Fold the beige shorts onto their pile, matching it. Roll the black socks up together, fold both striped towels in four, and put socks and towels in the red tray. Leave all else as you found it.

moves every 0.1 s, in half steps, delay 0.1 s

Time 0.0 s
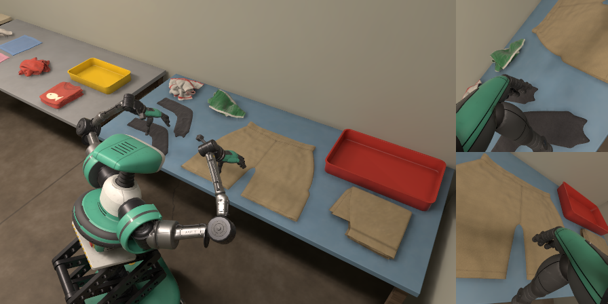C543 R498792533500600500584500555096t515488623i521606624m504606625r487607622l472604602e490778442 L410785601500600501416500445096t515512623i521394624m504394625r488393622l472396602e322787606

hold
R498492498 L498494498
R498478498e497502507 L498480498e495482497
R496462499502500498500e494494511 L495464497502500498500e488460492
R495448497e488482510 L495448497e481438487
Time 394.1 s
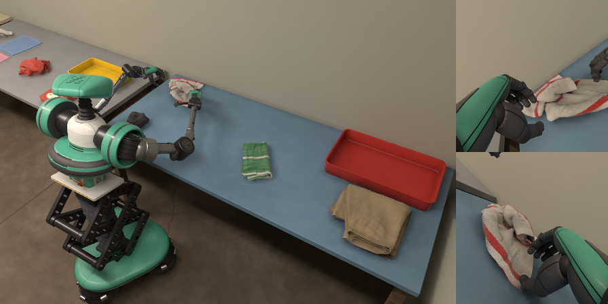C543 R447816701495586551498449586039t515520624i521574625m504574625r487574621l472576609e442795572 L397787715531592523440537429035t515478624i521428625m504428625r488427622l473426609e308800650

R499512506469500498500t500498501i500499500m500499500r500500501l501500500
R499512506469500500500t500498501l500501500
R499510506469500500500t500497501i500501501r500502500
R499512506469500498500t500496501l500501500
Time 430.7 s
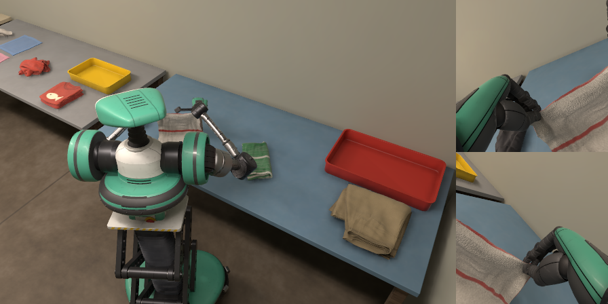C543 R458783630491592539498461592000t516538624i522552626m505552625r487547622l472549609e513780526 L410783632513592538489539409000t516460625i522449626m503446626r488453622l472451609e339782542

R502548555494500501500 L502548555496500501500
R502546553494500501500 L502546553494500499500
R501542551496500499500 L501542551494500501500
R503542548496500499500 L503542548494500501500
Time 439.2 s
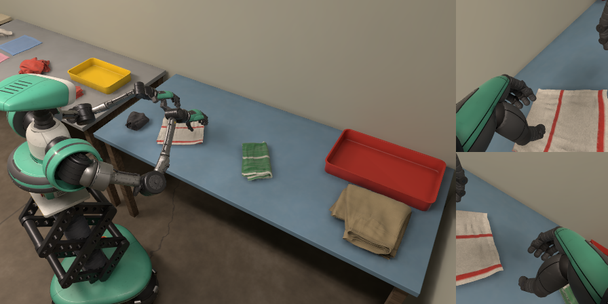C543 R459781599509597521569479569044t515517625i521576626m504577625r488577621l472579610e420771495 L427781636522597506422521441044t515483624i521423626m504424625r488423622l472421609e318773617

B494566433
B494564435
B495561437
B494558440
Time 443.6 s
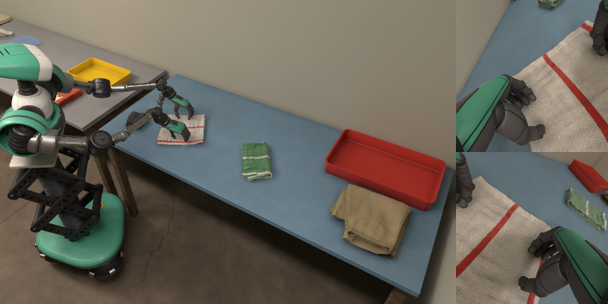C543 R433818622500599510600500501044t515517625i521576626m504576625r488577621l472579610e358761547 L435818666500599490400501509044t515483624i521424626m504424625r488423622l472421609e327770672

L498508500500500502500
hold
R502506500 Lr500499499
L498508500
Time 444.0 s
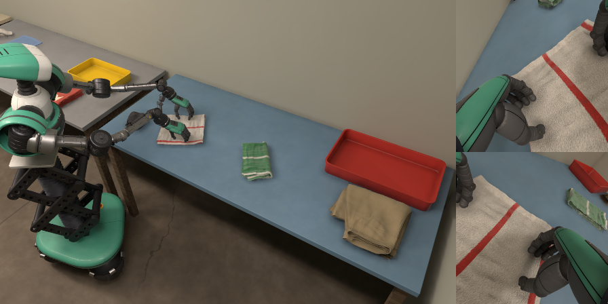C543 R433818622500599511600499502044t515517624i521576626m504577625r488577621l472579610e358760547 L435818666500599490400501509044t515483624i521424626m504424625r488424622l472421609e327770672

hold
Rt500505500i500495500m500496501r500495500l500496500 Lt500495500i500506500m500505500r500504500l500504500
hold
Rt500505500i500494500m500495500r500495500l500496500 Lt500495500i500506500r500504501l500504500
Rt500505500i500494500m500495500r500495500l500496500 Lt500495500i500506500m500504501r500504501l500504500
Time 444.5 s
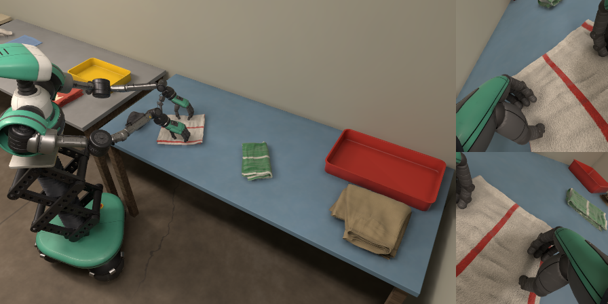C543 R433818622500599511600499502039t515520625i521573626m504574625r488573621l472576609e358760547 L435818666500599490400501509038t515480624i521427626m504427625r488426621l472425609e327770672

Rt500505500i500494500m500495500r500495500l500496500 Li500506500m500504501r500504500l500504500
Rt500505500i500494500m500495500r500495500l500495500 Lt500495500i500507500m500505500r500505500l500505500
Rt500506500i500494500m500495500r500495500l500495500 Lt500495500i500507500m500505500r500505500l500505500
Rt499506499i500493499m500495500r500495500l500494500 Lt500494500i500508500m500505500r500505500l500506500
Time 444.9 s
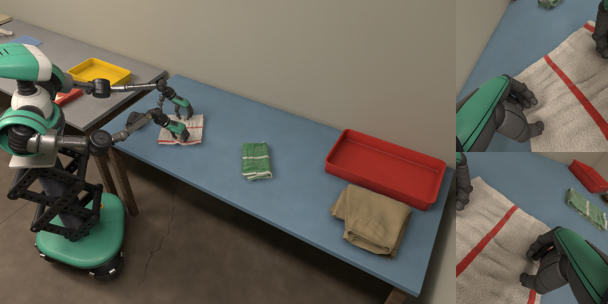C543 R433818622500599511600499502029t516524625i521567626m504568625r488568621l472571610e358760547 L435818666500599490400501509029t515477625i521433626m504432625r488431621l472430609e327770672

Rt499506499i500493499m500496500r500495500l500494500 Lt500494499i500508499m500505500r500505500l500506500
Rt500506500i500494500m500496501r500495500l500494500 Lt500493499i500509499m500505500r500505500l501506500
Rt500504500i500495500m500496500r500495500l501494500 Li500508499m500505500r500505500l501506500
Rt500505500i500494500m500496500r500495500l501494500 Lt500495500i500507499m500505500r500505500l500506500
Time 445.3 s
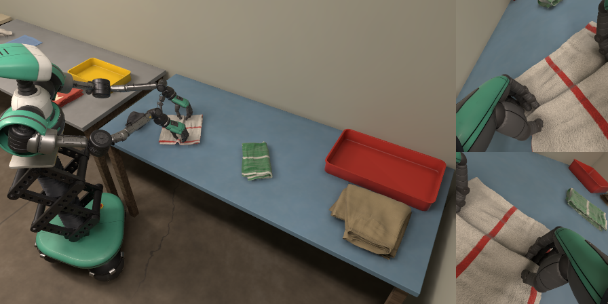C543 R433818622500599511600500502017t515529624i521560626m504562625r488562622l472563610e358760547 L435818666500599490400501509018t515472625i521442626m504437625r488437622l472437610e327770672

Rt500506499i500493499m500495500r500495500l500494500 Lt500494500i500507499m500505500r500505500l500506500
Rt500507499i500493499r500495500l500494500 Lt500498500i500507499m500505500r500506500l500506500
Rt500507499i500492499m500495500r500495500l500494500 Li500507499m500506500r500506500l500506500
Rt500502499i499498499m500495500r500494500l500494500 Li499507498m500506500r500506500l500506500
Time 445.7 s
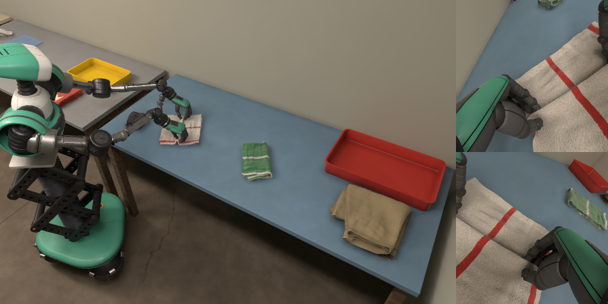C543 R433818622500599511600499502010t515531625i522555626m504558625r488556622l472556610e358760548 L435818666500599490400501509012t515472625i522447626m504442626r488443622l472445610e327770672

Ri499498499m500495500r500494500 Lt500498499m500506499r500506499
Rm500494499r500494499l500497499 Li499502499m500506499r500506499
Rm500494499 Lm500506499r500505499
Rm500494499 Lm500505500r500503500
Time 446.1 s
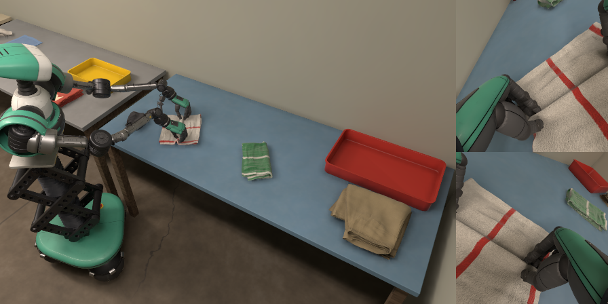C543 R434818622500599511600499502009t515529625i521552626m504554626r487549622l472549609e358760548 L435818665500599490400501509010t515474625i521450625m504448625r487450622l472451610e327770672

Rt500514497i500492497m500497498r500499500 Lt501485497i500505498m500502499
Rt502530489i499484493m500493495 Lt503468490i499514494m501506496
Rt505544479i497477488m501489493 Lt506453479i497521489m501510493
Rt506547475i498475487m501489494 Lt507451475i498524487m501512493
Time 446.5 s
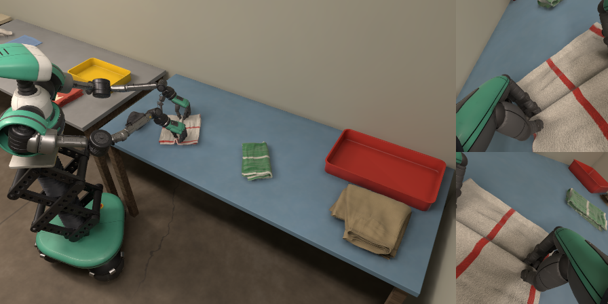C543 R433818622500599511600500502005t515529625i520549625m504551625r487547622l472549609e358760548 L435818665500599490400501509007t514473625i520453625m504450625r487452622l472451610e327770672

hold
Ri497474486m500490495 Lt507453475m502512494
Rt505546476m500489495 Li497525486m500512494
Lt507453475m501513493
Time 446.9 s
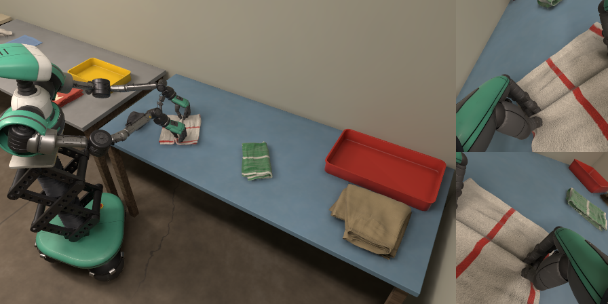C543 R433818622500599511600500502003t516532624i521550625m505549624r487547622l472549609e358760548 L435818665500599490400500509004t515470625i521452625m504451625r487452622l472451610e327770672

Rt505546475 Lt507452475
Lm502513493
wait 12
R500492500 L498498502
R500480500e512484488 L498484502
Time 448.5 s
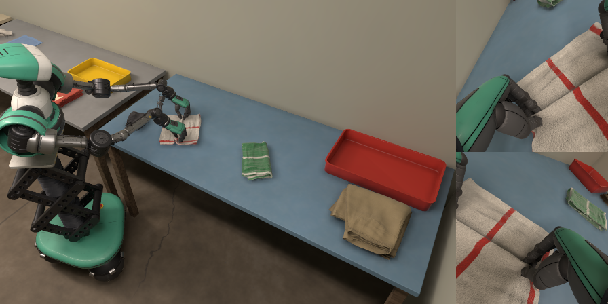C543 R433818622500599511600500502002t517532625i522550626m508549625r487547622l472549609e358760547 L435818665500599490400501509004t515470625i521451625m504451625r487452622l472451610e327770672

R500470500500500498500e513480485 L498474502
R498466500e512482488 L496466501500500498500
R494464501 L496462499
R496466499 L496466501
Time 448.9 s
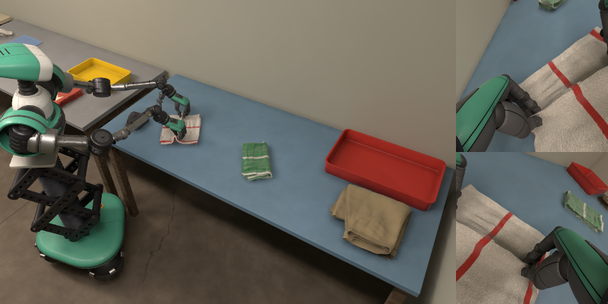C543 R433813622501599511600499502002t517533625i522550626m508549625r487547622l472549609e360757545 L435813666499599490400500509004t515469625i521451625m504451626r487452622l472451610e327770673

R498464498 L498466500
R498466498 L498466500
R496466501 L498464498500500498500
R496468501500500498500 L496468499
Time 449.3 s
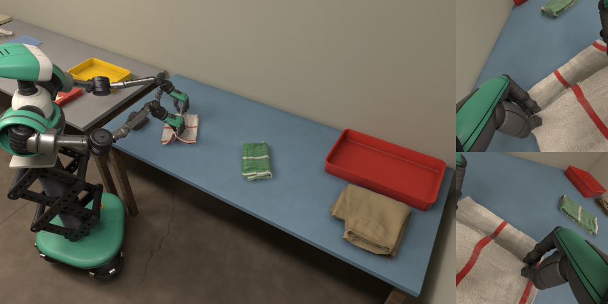C543 R432806622501599511600499501002t517533625i522550626m508549625r487547622l472549609e361756543 L434807666500599490400501509003t515469625i521451625m504451626r487452622l472451610e326768675

R498478500 L496480501
hold
hold
L500500500
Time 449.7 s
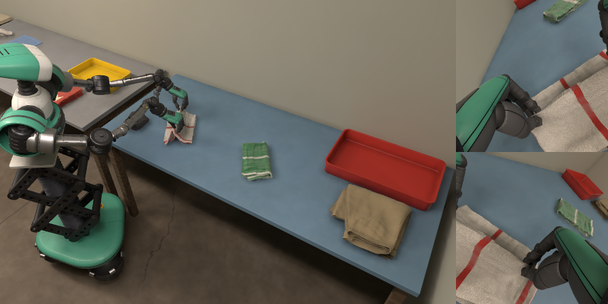C543 R432802622502599510600498501002t517533625i522550626m508549625r487547622l472549609e362754543 L433802666501599490400502509003t515469625i521451625m504450626r487452622l472451610e326768676

hold
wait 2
R500502498
hold
hold
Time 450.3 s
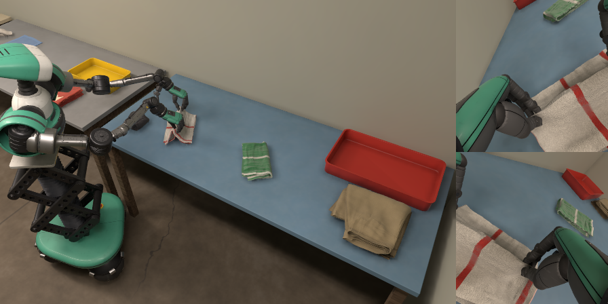C543 R432802622502599510600498501002t517533625i522550626m508549625r487547622l472549609e362754543 L433802666501599490400502509003t515469625i521451625m504450626r487452622l472451610e326768676

hold
R492480500500500498500 L492482500500500498500
R484462501501500496500 L484462499499500494500
R478452500501500494500 L476452501499500492500
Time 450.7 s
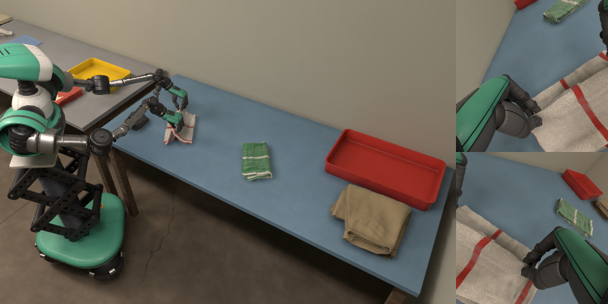C543 R431800622503599510600497501002t517533625i522550626m508549625r487547622l472549609e362754542 L433800666502599489400503509003t515469625i521451625m504450626r487452622l472451610e326768676

R474456501501500494500 L474456501499500494500
R472460501499500494500 L472462501499500494500m501514492
R470464502499498494500e507488482 L472464501499500494500
R467468500499500494500 L467468500499500496500
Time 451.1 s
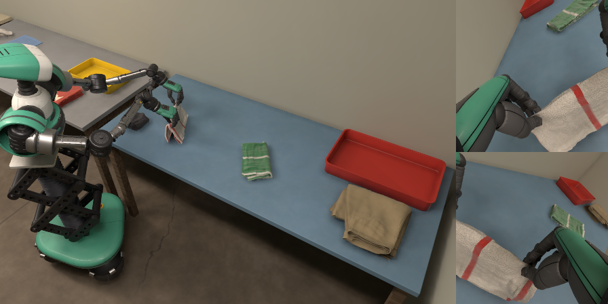C543 R426792622507599511600493501002t517533625i522551626m508549625r487547622l472549609e363753538 L428792666507599489401508509003t515469625i521451625m505450626r487452622l472451610e320768681

R465470500 L465470500
R462474501 L462472501500500498500e468494526
R460474502 L458476502
R455478500500498498500 L454478503
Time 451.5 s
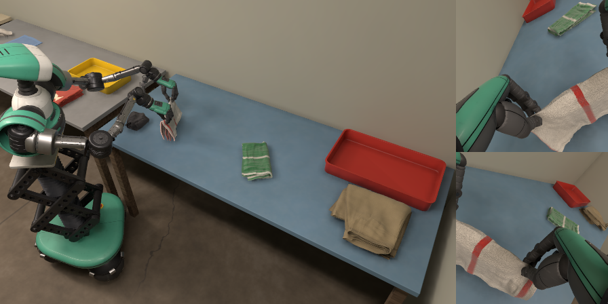C543 R419786622510599510600490501002t517533625i522551626m508550625r487547622l472549609e364752536 L421786666509599489401510509003t515469625i521451625m505450626r487452622l472451610e314769686

R453482501 L455482500
R469490500 L471488499
R488496500 L488496500
hold
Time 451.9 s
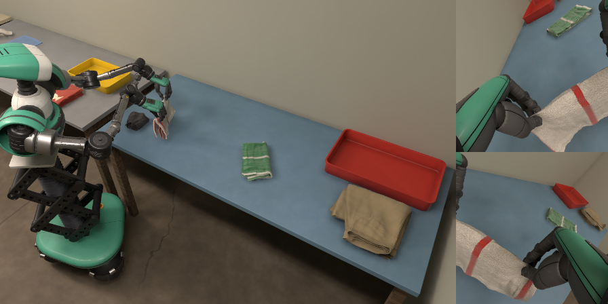C543 R412783622511599510599489502002t517533625i522551626m508550625r487547622l472549609e364752534 L413783666509599489401510509003t515469625i521451625m505450626r487452622l472451610e308768690

hold
hold
hold
hold
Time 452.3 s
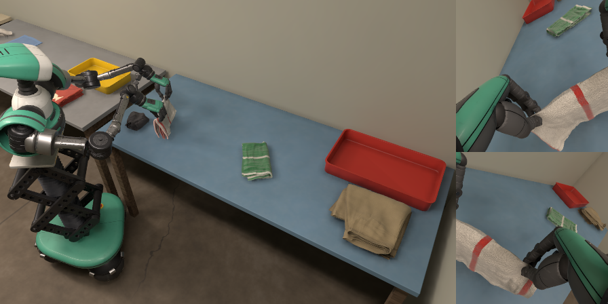C543 R412783622510599510599489502002t517533625i522551626m508550625r487547622l472549609e364752534 L413783666509599489401510509003t515469625i521451625m505450626r487452622l472451610e308768691

hold
hold
L500500500500500498500
hold
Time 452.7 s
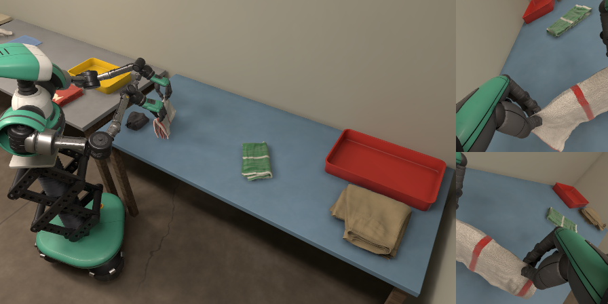C543 R412783622510599510599490502002t517533625i522551626m508550625r487547622l472549609e364752534 L413783666509599489401510509003t515469625i521451625m505450626r487452622l472451610e308768690

hold
hold
hold
hold
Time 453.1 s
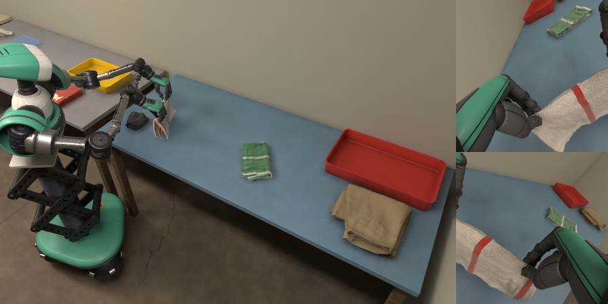C543 R412783622510599510599489502002t517533625i522551626m508550625r487547622l472549609e364752534 L413783666510599489401511509003t515469625i521451625m505450626r487452622l472451610e307768691

hold
hold
hold
hold
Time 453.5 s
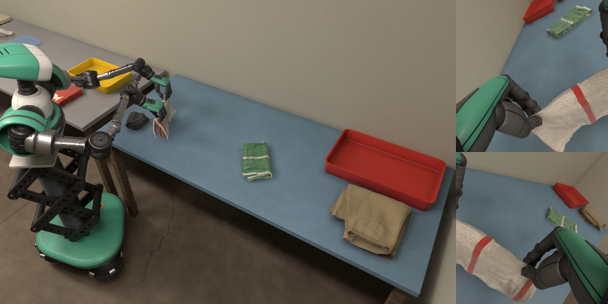C543 R412783622510599510599489502002t517533625i522551626m508550625r487547622l472549609e364752534 L413783666510599489401511509003t515469625i521451625m505450626r487452622l472451610e307768691

hold
hold
hold
hold
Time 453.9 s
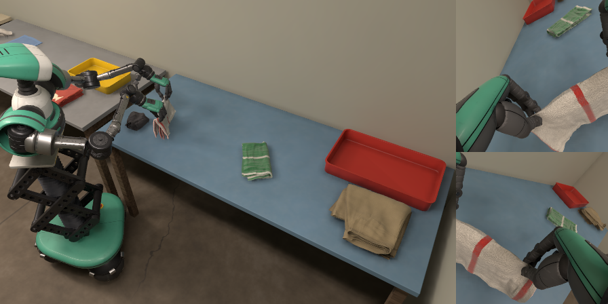C543 R412783622510599510599489502002t517533625i522551626m508550625r487547622l472549609e364752534 L413783666510599489401511509003t515469625i521451625m505450626r487452622l472451610e307768691

hold
hold
hold
hold
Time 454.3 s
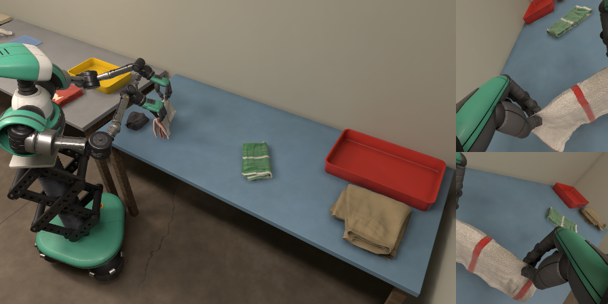C543 R412783622510599510599489502002t517533625i522551626m508550625r487547622l472549609e364752534 L413783666510599489401511509003t515469625i521451625m505450626r487452622l472451610e307768691

hold
hold
hold
hold
hold
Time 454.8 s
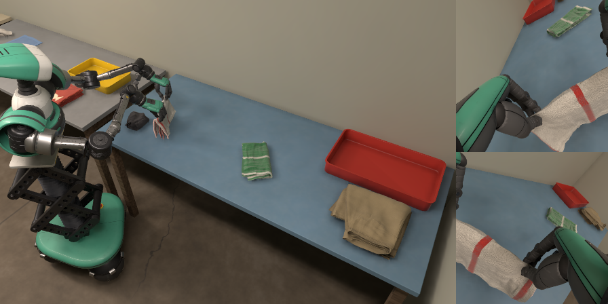C543 R412783622510599510599489502002t517533625i522551626m508550625r487547622l472549609e364752534 L413783666510599489401511509003t515469625i521450625m505450626r487452622l472451610e307768691

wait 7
R502516500501500504500 L502516500499500506500
R504534499500500510500 L504534499500500510500
R508542500500500512500 L510542498500500512500
R514534499500500510500 L514534499502500510500
R522528500500500508500 L522526500501500508500
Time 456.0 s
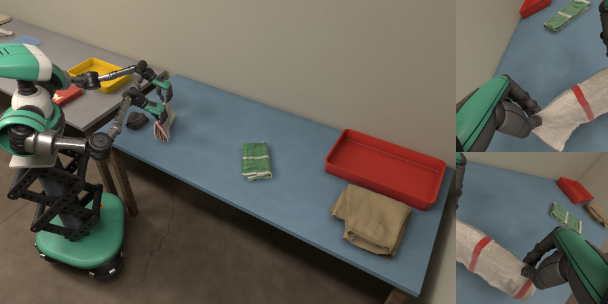C543 R413789622505599510600495502002t517533625i522551626m508549625r487547622l472549609e363754534 L414789666504599489401505509003t515469625i521451625m505450626r487452622l472451610e309769689

R530524498501500506500 L530524498501500506500
R538520499501500506500 L538522499501500506500
R544520498501500506500 L544520498501500506500
R546518497 L546518497503500506500
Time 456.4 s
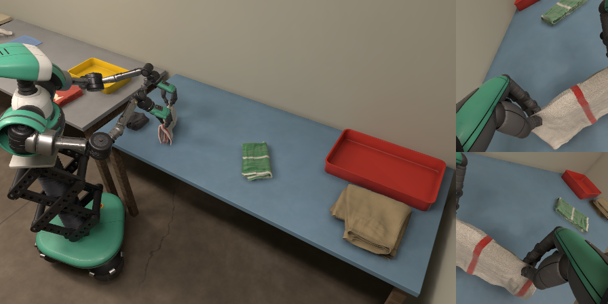C543 R418794622500599510600500502002t517533625i522551626m508549625r487547622l472549609e363755537 L420794666499599489400500509003t515469625i521451625m505450626r487452622l472451610e316769685

R544520496501500504500e502490520 L544520498503500504500
R540520498 L540522498
R538522499500500498500 L536522499500500498500
R536524497 L535520500499500496500
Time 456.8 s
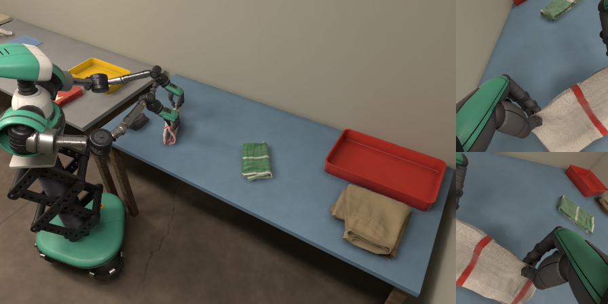C543 R427798622496599511600503502002t517533625i522550626m508549625r487547622l472549609e363753541 L429798666496599490400497509003t515469625i521451625m505450626r487452622l472451610e324767679

R534524498499500496500 L535522500
R534522498e498490521 L536522499501500496500
R535524500501500496500e498484523 L536524499501500496500
R536524497501502494500e498482523 L535524500501500494500
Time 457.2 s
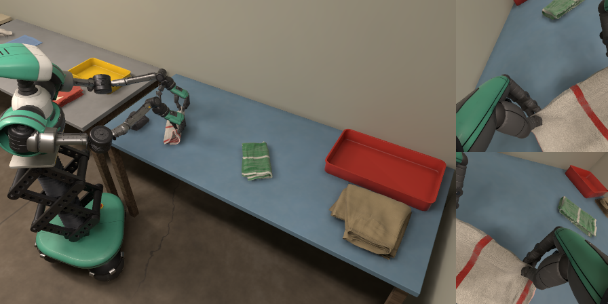C543 R434803622498599510600502502002t517533625i522550626m508549625r487547622l472549609e362753545 L436803665497599489400498509003t515469625i521451625m505450626r487452622l472451610e330765673

R534524498500500492500e495488525 L533524500500500492500
R534524498500500492500e491496528 L533526500500500492500
R533524500500500490500 L533524500500498490500
R532528498500500490500 L533526500500498490500
